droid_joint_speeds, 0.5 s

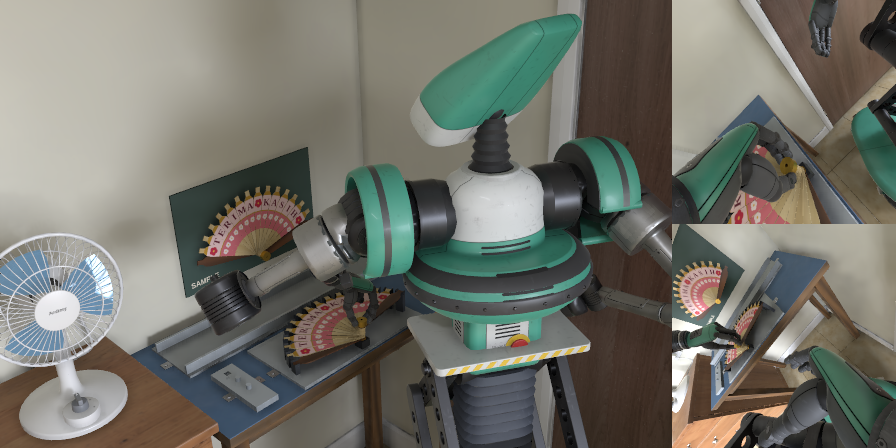R joints -55 24 5 134 80 -49 25, 181 -85 108, -17 96 -23, 85 2 -53, 96, tips 15 -12 123, 21 106 124, 4 106 125, -13 107 122, -28 104 102. L joints 11 63 -36 119 75 -51 -36, 343 175 75, -1 1 -100, -34 94 1, 18, tips 16 -31 124, 24 -64 125, 6 -63 125, -10 -42 56, -22 -42 51. Torso joints 338. Base. Camera -1118 473 1015, 89 -16 -42, -20 -98 -6

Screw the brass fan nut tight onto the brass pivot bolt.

[0.00, 0.00, 0.00, 0.00, 0.00, 0.00, 0.00, 0.00, 0.000, 0.000, 0.000, 0.000, 0.000, 0.000, 0.000, 0.000, 0.000, 0.000, 0.000, 0.000, 0.000, 0.000, 0.000, 0.69, -0.53, -0.36, -0.64, 0.38, -1.28, -1.74, 0.97, 0.000, 0.000, 0.000, 0.000, 0.000, 0.000, 0.000, 0.000, 0.000, 0.000, 0.000, 0.000, 0.000, 0.000, 0.000, 0.000, 0.000, 0.000, 0.000]
